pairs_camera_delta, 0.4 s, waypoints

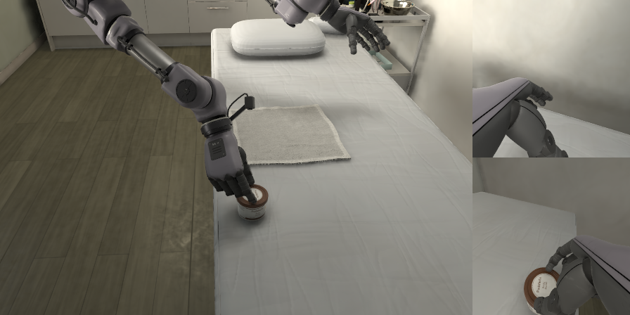R 28 70 814, 42 72 55, -4 62 -78, 29, tips 17 14 125, 23 73 125, 5 43 74, -11 40 66, -27 37 60. L 371 -309 1059, 36 92 -14, -87 28 -41, 96, tips 15 12 123, 26 -105 124, 5 -106 125, -16 -106 122, -40 -102 103. Base. Camera 603, 0 -81 -59

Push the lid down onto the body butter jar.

R: position x=+0 y=-3 z=+2 rotation rx=-0.1 ry=-0.5 rz=+1.2 grip=-1 thumb thumb_x=-5 thumb_y=+5 thumb_z=-1 index index_x=+1 index_y=+10 index_z=+1 middle middle_x=+0 middle_y=+0 middle_z=+0 ring ring_x=+0 ring_y=+0 ring_z=+0 little little_x=+0 little_y=+0 little_z=+0 | L: position x=+0 y=-1 z=+1 | base forward=+0 left=+0 turn_left=+0.0
